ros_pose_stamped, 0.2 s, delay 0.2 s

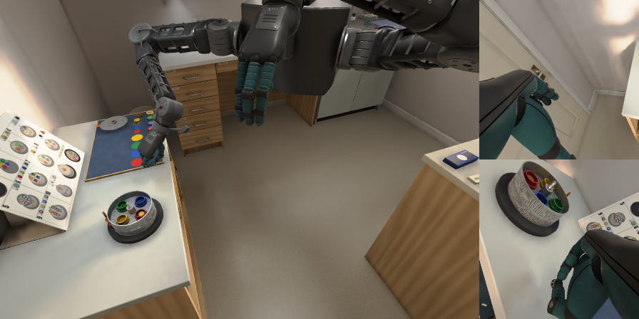R 410 -382 929, -4 -24 -97, 98 -20 2, 2, tips 18 34 106, 19 57 108, 6 44 68, -10 41 61. L 520 81 1338, 0 0 -100, -100 0 0, 96, tips 15 12 123, 21 -106 124, 4 -106 125, -13 -107 122. Base. Camera 872 220 1537, -66 -34 -67, -42 91 -4
right_pose: {position: {x: 0.4100, y: -0.3823, z: 0.9291}, orientation: {x: 0.770, y: 0.626, z: -0.090, w: 0.083}}
right_gripper: {position: 0.0019}
right_thumb: {thumb_x: 0.0178, thumb_y: 0.0336, thumb_z: 0.1065}
right_index: {index_x: 0.0189, index_y: 0.0569, index_z: 0.1078}
right_middle: {middle_x: 0.0064, middle_y: 0.0441, middle_z: 0.0684}
right_ring: {ring_x: -0.0099, ring_y: 0.0413, ring_z: 0.0609}
left_pose: {position: {x: 0.5197, y: 0.0810, z: 1.3383}, orientation: {x: -0.707, y: 0.707, z: 0.000, w: 0.000}}
left_gripper: {position: 0.0960}
left_thumb: {thumb_x: 0.0151, thumb_y: 0.0120, thumb_z: 0.1231}
left_index: {index_x: 0.0211, index_y: -0.1057, index_z: 0.1242}
left_middle: {middle_x: 0.0040, middle_y: -0.1062, middle_z: 0.1253}
left_ring: {ring_x: -0.0125, ring_y: -0.1069, ring_z: 0.1215}
base: {forward: 0.0000, left: 0.0000, turn_left: 0.000}

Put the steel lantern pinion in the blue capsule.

right_pose: {position: {x: 0.4350, y: -0.3711, z: 0.9338}, orientation: {x: 0.857, y: 0.500, z: -0.101, w: 0.067}}
right_gripper: {position: 0.0000}
right_thumb: {thumb_x: 0.0180, thumb_y: 0.0354, thumb_z: 0.1049}
right_index: {index_x: 0.0192, index_y: 0.0549, index_z: 0.1068}
right_middle: {middle_x: 0.0064, middle_y: 0.0442, middle_z: 0.0683}
right_ring: {ring_x: -0.0099, ring_y: 0.0413, ring_z: 0.0615}
left_pose: {position: {x: 0.5195, y: 0.0808, z: 1.3385}, orientation: {x: -0.707, y: 0.707, z: 0.000, w: 0.000}}
